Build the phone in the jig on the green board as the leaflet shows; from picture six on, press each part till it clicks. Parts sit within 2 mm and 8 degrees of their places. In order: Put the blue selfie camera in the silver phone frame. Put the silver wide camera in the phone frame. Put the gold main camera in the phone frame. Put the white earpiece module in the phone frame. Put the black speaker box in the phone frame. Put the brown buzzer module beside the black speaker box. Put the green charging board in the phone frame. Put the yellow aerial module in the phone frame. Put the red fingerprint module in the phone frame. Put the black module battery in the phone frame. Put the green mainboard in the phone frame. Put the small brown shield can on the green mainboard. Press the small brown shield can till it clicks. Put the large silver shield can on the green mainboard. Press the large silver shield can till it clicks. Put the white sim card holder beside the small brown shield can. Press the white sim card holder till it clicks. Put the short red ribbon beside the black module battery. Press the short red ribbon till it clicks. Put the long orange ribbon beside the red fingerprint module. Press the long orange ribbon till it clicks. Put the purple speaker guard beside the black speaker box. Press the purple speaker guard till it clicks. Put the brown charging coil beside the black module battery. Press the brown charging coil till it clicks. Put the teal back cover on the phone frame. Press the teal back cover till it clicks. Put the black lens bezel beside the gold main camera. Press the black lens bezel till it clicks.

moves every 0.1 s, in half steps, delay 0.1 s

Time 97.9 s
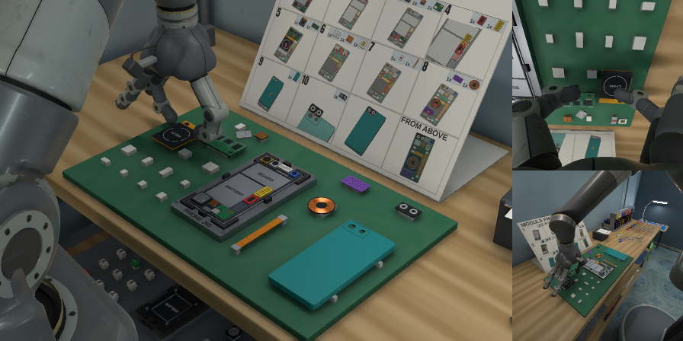C534 R467661523500600500430500572050t500462660i530623659m500535662r470624657e473535442

R486502524500502500500
R488502520
R490506516
R496508510
R498508504
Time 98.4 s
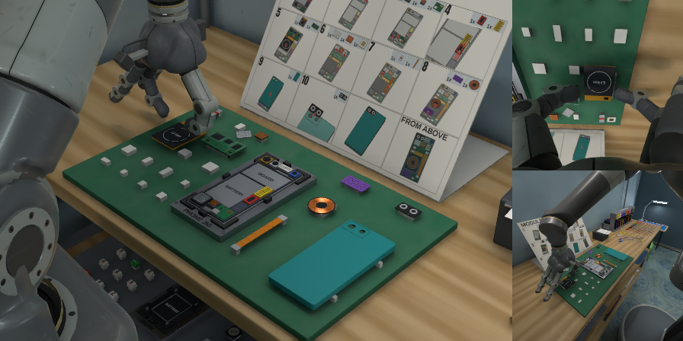C534 R464662529500600500431500572050t500462660i530623659m500536662r470624657e470539446

hold
hold
hold
R500510500
R500520500
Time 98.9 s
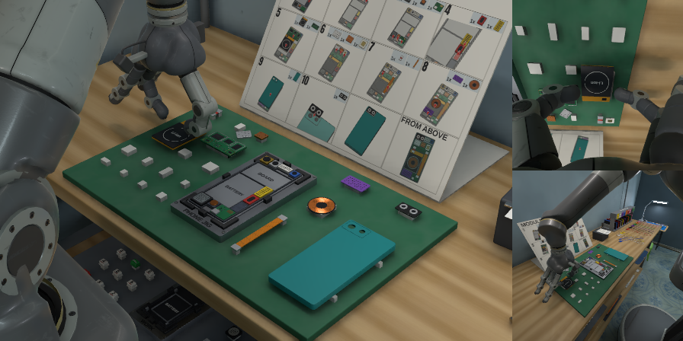C534 R463663530500600500431500572050t500462660i530623659m500536662r470624657e470540447

R500522500
R500516500500498500500
R500510500
R500506500
hold
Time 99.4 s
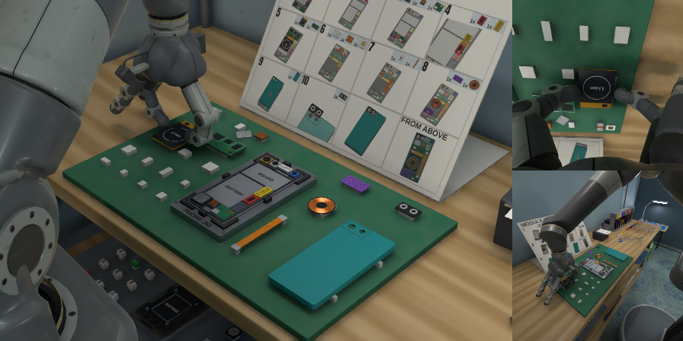C534 R464667530500600500430500572050t500462660i530623659m500536662r470624657e471542449

hold
Rt500505498i500502498m500496498
hold
Rt500501499m500496498
Rt500498500m500499499
Rt500499500i500501499m500496498r500498502
Rt500501500i500499501r500495504
